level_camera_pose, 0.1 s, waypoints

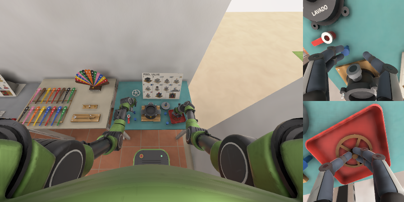R 262 1015 407, 7 100 0, 98 -7 -16, 4, tips 0 -12 145, 12 7 146, -12 12 146. L -183 964 467, -2 100 -5, 42 5 91, 45, tips 0 32 145, 12 -31 146, -12 -31 147. Base. Head 0 60. Camera 1819, 0 87 50, 100 0 0
R566754352507600500598493484004t500500500i500500500m500500500 L454741367498600495542505591045t500500500i500500500m500500500 B500500500 E500500

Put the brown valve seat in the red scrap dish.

R566754352507600500598493483011t500496500i500505500m500504500 L454741367497600495543505590044m500501500 E499500
